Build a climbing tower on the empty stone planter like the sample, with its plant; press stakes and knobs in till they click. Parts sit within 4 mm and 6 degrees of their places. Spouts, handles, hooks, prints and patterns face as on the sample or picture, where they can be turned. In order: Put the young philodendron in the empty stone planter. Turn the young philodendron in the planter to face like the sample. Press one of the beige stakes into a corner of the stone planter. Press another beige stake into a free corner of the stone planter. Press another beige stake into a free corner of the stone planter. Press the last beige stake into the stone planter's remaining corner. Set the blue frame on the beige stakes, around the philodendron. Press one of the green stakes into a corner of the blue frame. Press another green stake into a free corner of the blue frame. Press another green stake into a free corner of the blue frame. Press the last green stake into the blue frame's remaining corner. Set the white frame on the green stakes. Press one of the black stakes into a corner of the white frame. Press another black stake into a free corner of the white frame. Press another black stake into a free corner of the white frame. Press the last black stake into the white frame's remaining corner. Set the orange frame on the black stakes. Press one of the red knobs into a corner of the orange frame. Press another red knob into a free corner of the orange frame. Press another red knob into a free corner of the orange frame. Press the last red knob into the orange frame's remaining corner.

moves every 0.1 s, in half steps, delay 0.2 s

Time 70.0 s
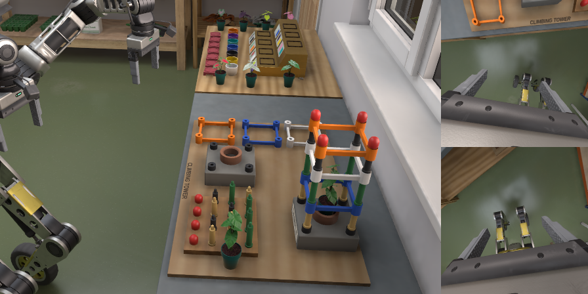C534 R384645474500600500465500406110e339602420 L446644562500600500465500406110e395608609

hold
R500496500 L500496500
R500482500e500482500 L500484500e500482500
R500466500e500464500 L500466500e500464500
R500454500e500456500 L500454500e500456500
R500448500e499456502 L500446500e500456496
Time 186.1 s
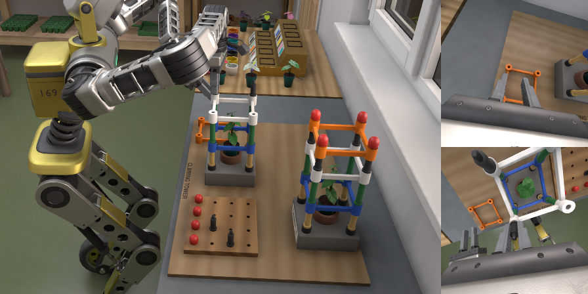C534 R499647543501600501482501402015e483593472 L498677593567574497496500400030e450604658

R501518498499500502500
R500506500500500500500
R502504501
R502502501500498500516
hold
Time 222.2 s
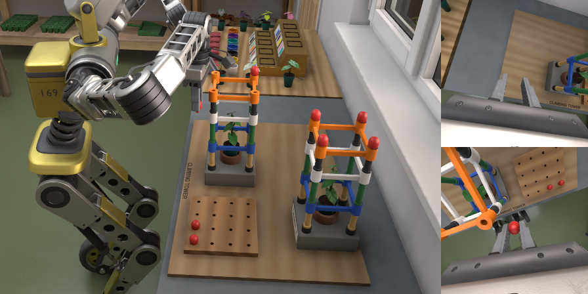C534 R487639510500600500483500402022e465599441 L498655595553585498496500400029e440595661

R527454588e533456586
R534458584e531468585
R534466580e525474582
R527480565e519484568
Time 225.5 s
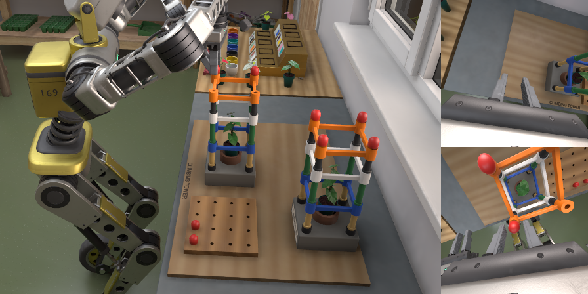C534 R499629543501600501483501402037e479586474 L498655595553585498496500400029e440595661

R484478456
R477510435
R474534419
R473548417e474534415
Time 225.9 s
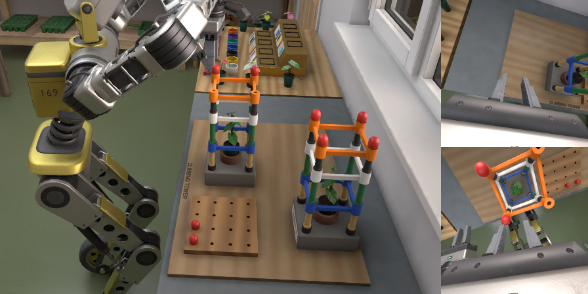C534 R496622536501600501483501402037e476583470 L498655595553585498496500400029e440595661

R475556418e468538417
R476560418
R481562418
R485564419499500502500
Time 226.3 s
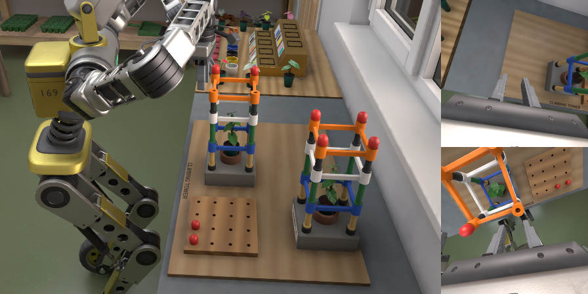C534 R490633518501600501483501402037e470590452 L498655595553585498496500400029e440595661

R489564420
R491566421
R494568423497500501500
R497568422
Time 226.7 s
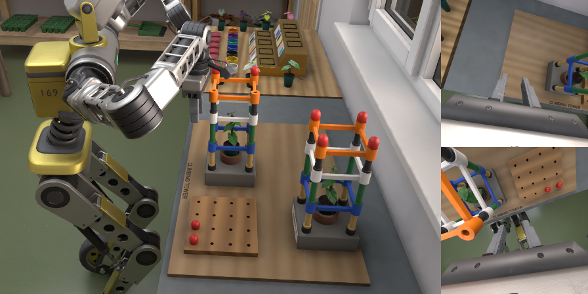C534 R487647500501600501483501402037e461604436 L498655595553585498496500400029e440595661

R500568424
R502570425
R505574428
R506576431
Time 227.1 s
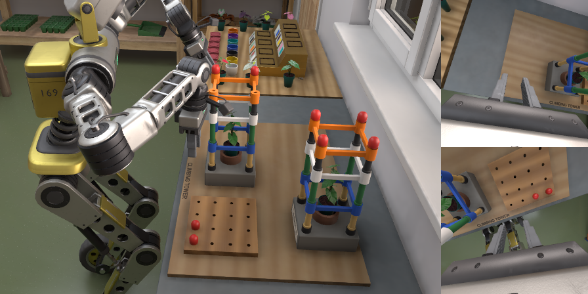C534 R486662483500600500483501402037e448618425 L498655595553585498496500400029e440595661

R506580436
R505584442
R506588454
R505590464
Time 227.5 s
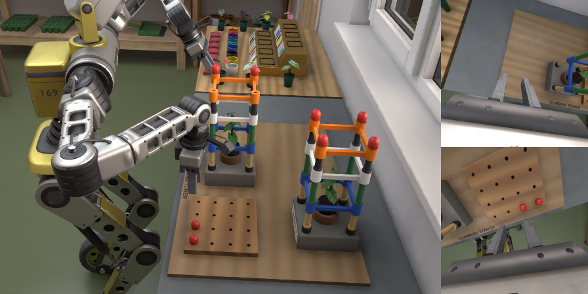C534 R487680469500600500483500402037e435627421 L498655595553585498496500400029e440595661

R503580481
R501566494500500500500
R500550500
R500536500
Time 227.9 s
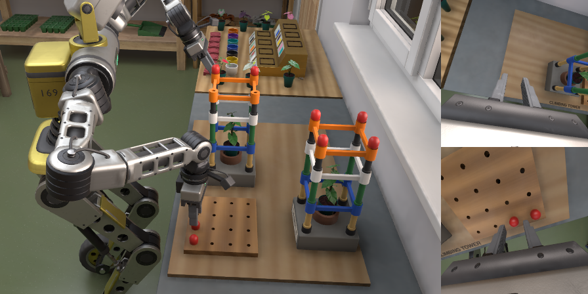C534 R488698462500600500483500401037e431629420 L498655595553585498496500400029e440595661

R500518500
hold
hold
R500498504
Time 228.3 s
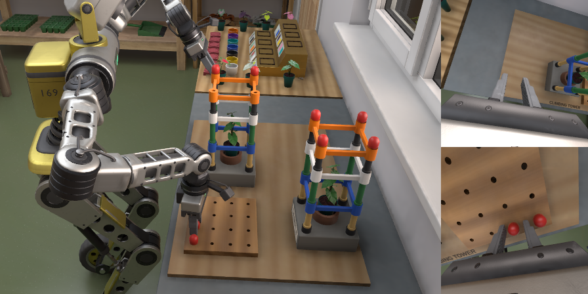C534 R488705462500600500483500401037e433629420 L498655595553585498496500400029e440595661

R500498504500500500464
hold
R499500502
hold
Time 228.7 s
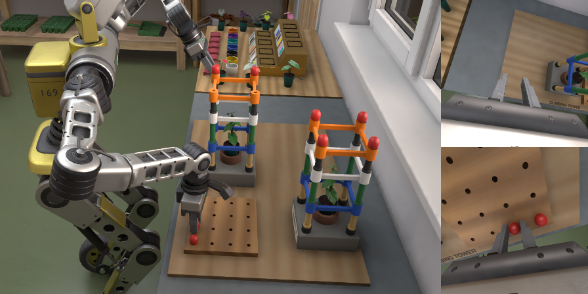C534 R488704463500600500483500402022e433629420 L498655595553585498496500400029e440595661

R500496500
R500480500
R501462503
R502442505
R507428508
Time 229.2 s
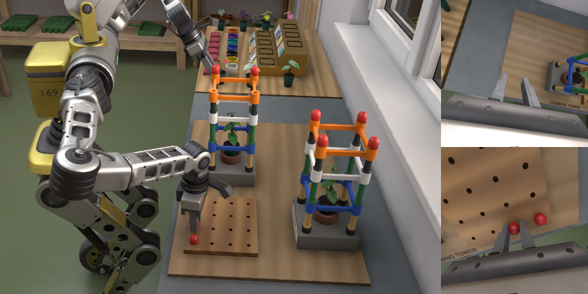C534 R488703463500600500483500401022e432629420 L498655595553585498496500400029e440595661

R513414518
R521406529
R526406538
R530408542
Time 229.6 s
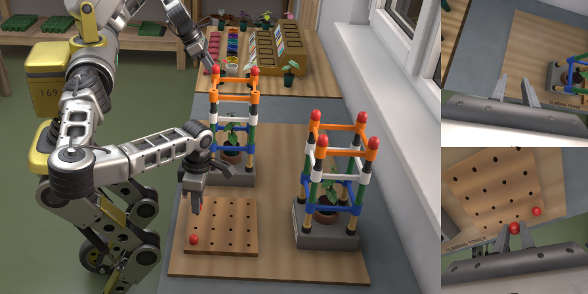C534 R489687465500600500483500402022e433628420 L498655595553585498496500400029e440595661

R535412549e566456525
R538416553
R540418554
R542422559
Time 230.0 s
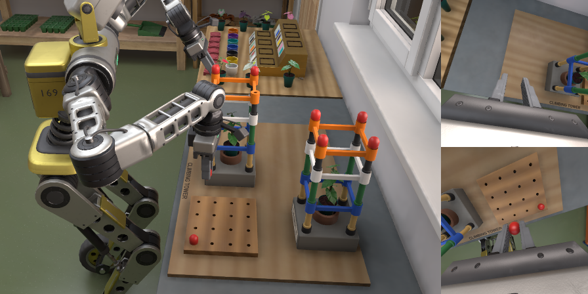C534 R496667474500600500483500401022e445622424 L498655595553585498496500400029e440595661

R544424563
R544426563
R546428564e554444561
R546430564e549444567
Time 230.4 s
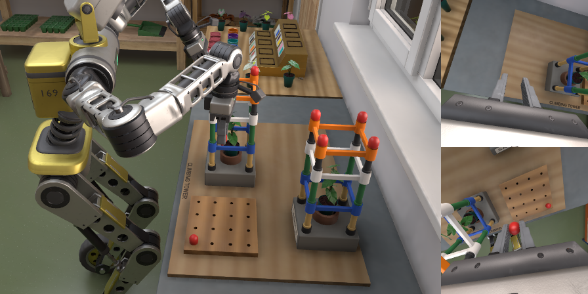C534 R505649487500600500483500402022e460610433 L498655595553585498496500400029e440595661

R547432566
R547436566
R546444564
R542458559e528464573
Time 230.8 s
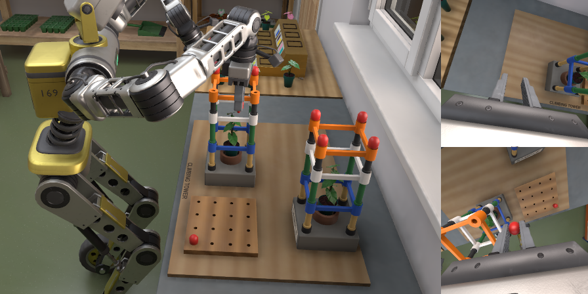C534 R515633501499600500483500402022e472599448 L498655595553585498496500400029e440595661

R530486542e515472550
R517506524e505486525
R509512509
hold
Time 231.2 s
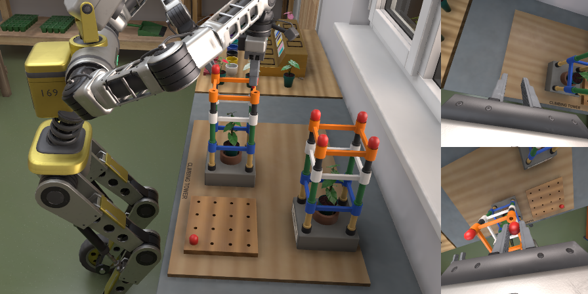C534 R524625514499600500483500402022e478592463 L498655595553585498496500400029e440595661

hold
hold
R502506496
R503514495
R500518496
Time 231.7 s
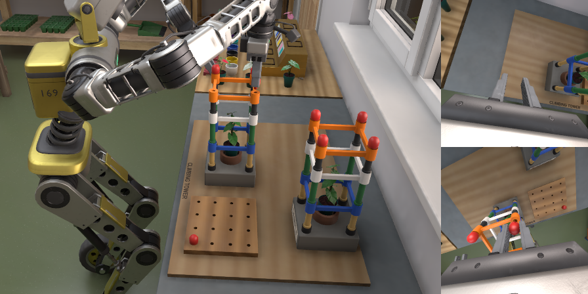C534 R525626515500600500483500401022e478591464 L498655595553585498496500400029e440595661

R499518497
R500520500
R500522500
R500524500
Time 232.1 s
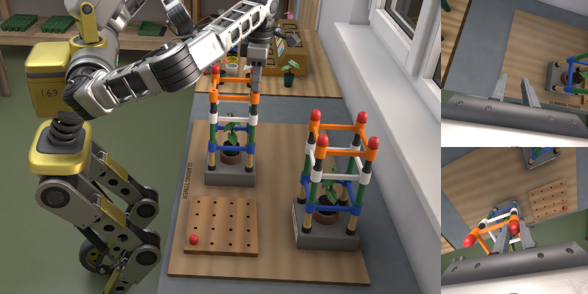C534 R525629514500600500483500402022e478593462 L498655595553585498496500400029e440595661

R500530500
R501532498
hold
hold
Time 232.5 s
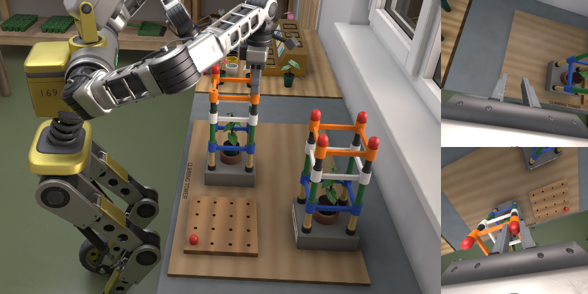C534 R525631514501600501483501402022e479594461 L498655595553585498496500400029e440595661

hold
R501516498499500502500
R501504498500500500500
R501500498
R500500500500500500515
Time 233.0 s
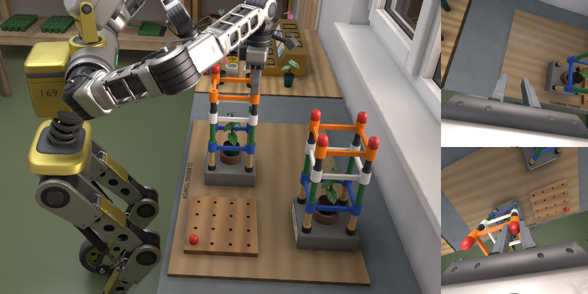C534 R525631514502600500483501402022e479594461 L498655595553585498496500400029e440595661

R500500500
R500498500
hold
R500496500
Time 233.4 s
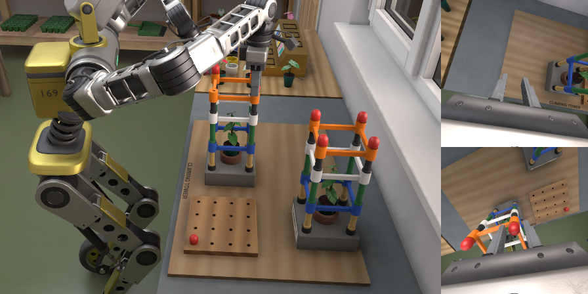C534 R525631514502600501483501402037e478594461 L498655595553585498496500400029e440595661

R498478499
R496458496
R488446483e484472501
R481448468e473468486
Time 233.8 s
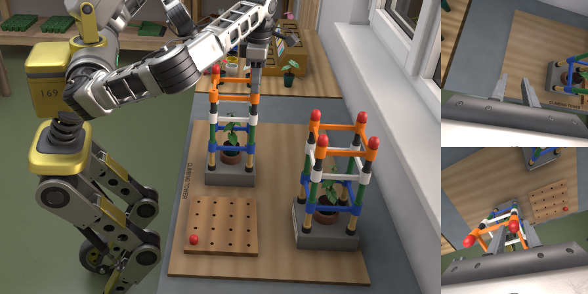C534 R525628514502600501483501402037e478593461 L498655595553585498496500400029e440595661

R471480447e463484459
R461520431
R458552427499500502500
R459566430
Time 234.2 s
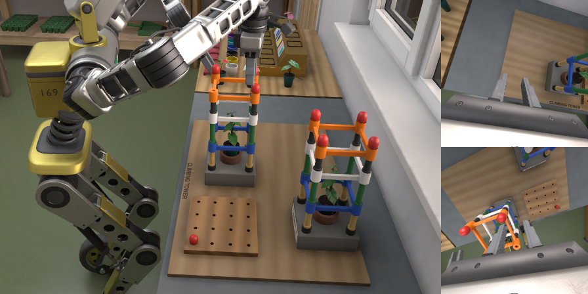C534 R520621505502600500483501402037e473588457 L498655595553585498496500400029e440595661

R460574433
R462576434
R462578434
R462578434e445554445
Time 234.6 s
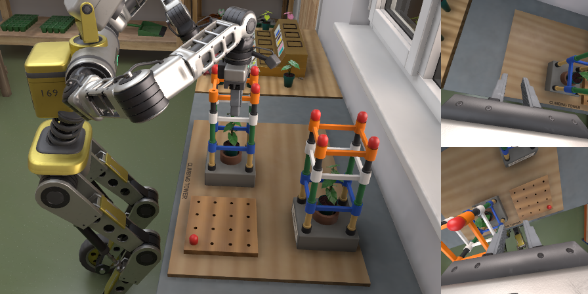C534 R511636490501600500483500402037e464598441 L498655595553585498496500400029e440595661

R462578434499500502500
R461576435
R461578435
R464578435
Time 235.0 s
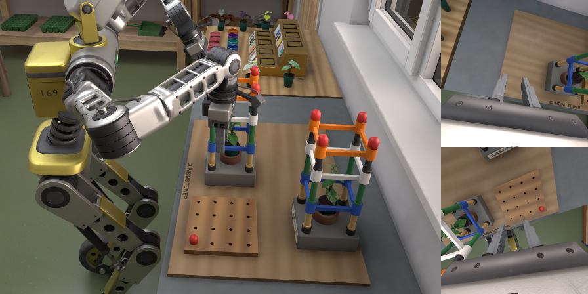C534 R502653475501600500483500402037e452611428 L498655595553585498496500400029e440595661

R465580437
R467582441
R469586446
R471592452
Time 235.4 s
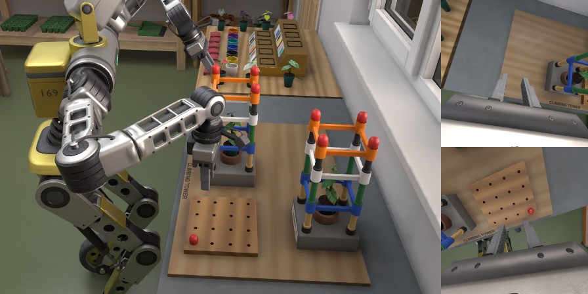C534 R494670461501600500483500402037e437625421 L498655595553585498496500400029e440595661

R478594460
R482592469499500502500
R488578478
R495560488
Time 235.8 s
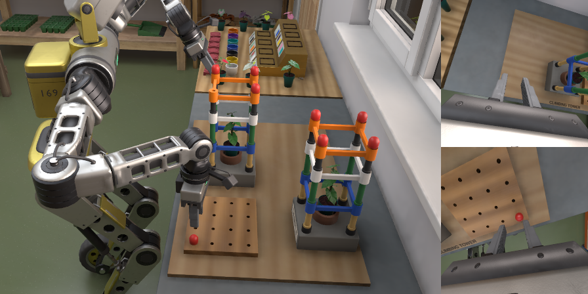C534 R488691452500600500483500402037e424634420 L498655595553585498496500400029e440595661

R497542496
R498530499
R500516500
hold
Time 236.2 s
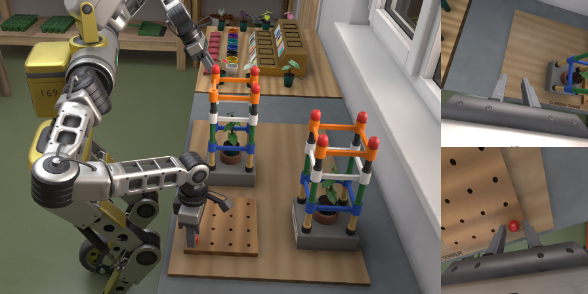C534 R487703449500600500483500402037e423634420 L498655595553585498496500400029e440595661

R500500500
hold
R500500500500500500464
hold
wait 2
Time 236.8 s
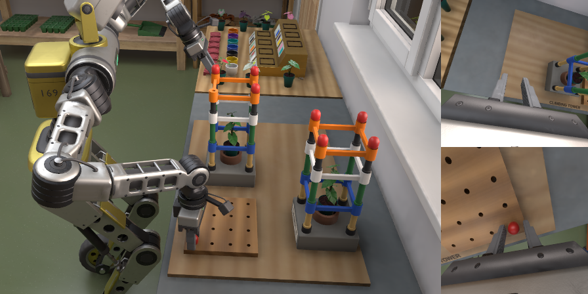C534 R487704449500600500483500402024e423633420 L498655595553585498496500400029e440595661

R500496500
R500482500
R501462503
R503442517
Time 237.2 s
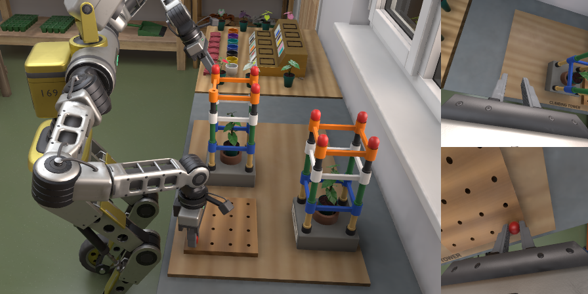C534 R487703449500600500483500402022e423633420 L498655595553585498496500400029e440595661

R506426532
R508418547
R508416555
R509416563
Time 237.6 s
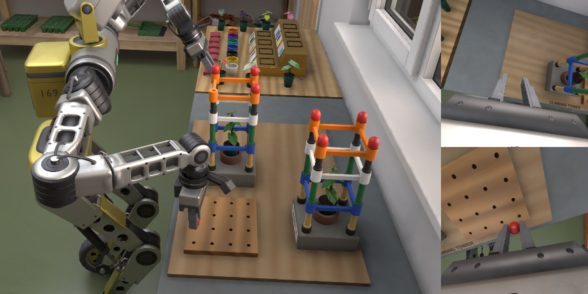C534 R488690454500600500483500402022e424633419 L498655595553585498496500400029e440595661

R509418565
R509420565
R509420565
R510420568
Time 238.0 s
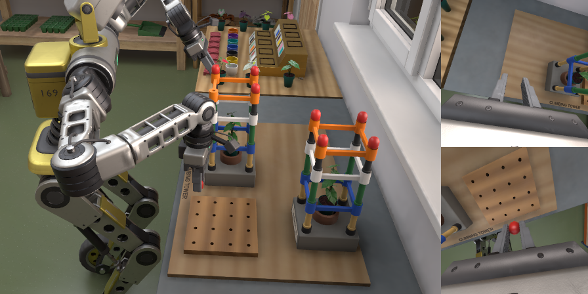C534 R490671468500600499483499402022e435627421 L498655595553585498496500400029e440595661

R512422569e562442529
R510424568
R509422570
R511424571
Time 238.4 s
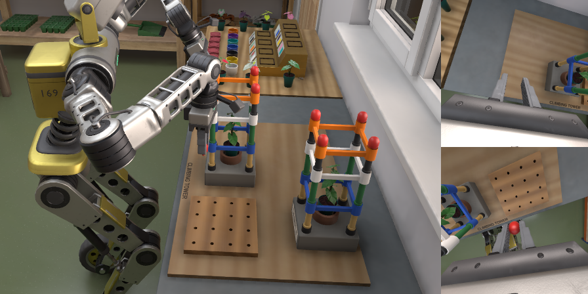C534 R492654483500600499483499402022e449617426 L498655595553585498496500400029e440595661

R513424572
R512426573
R510430573e537440559
R511438571e528442559
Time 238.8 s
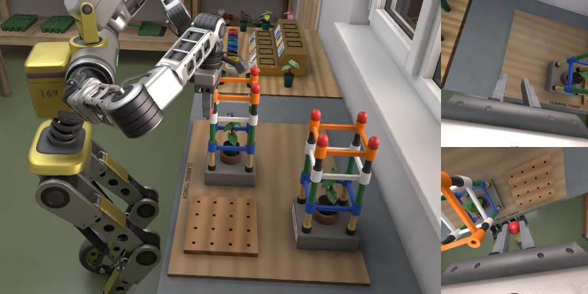C534 R495637498500600499483499402022e461604436 L498655595553585498496500400029e440595661

R509452565
R508480547503500499500
R504502527
R502508510
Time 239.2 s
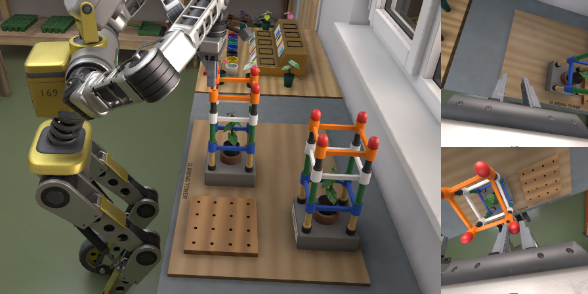C534 R497625513500600499483499402022e468592449 L498655595553585498496500400029e440595661

hold
hold
hold
R501508498
R503516499
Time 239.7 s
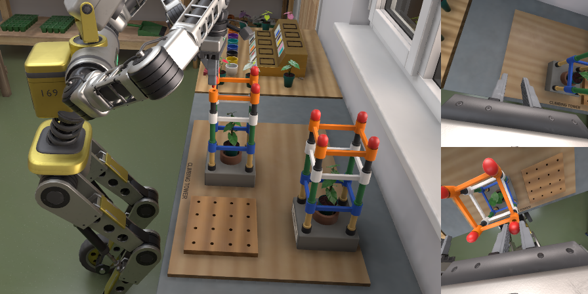C534 R497626515500600501483501402022e470591451 L498655595553585498496500400029e440595661

R503518499
R500518500
R500520500
R500524500
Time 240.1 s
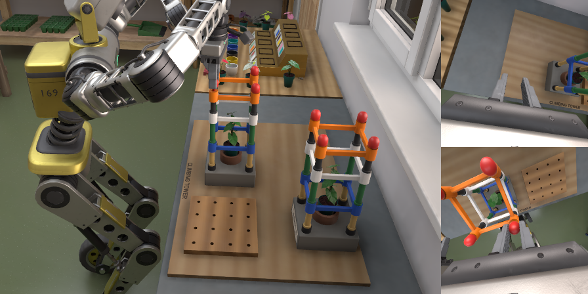C534 R498629515500600501483501402022e470592451 L498655595553585498496500400029e440595661

R500524500
R501532498
R501532498
hold
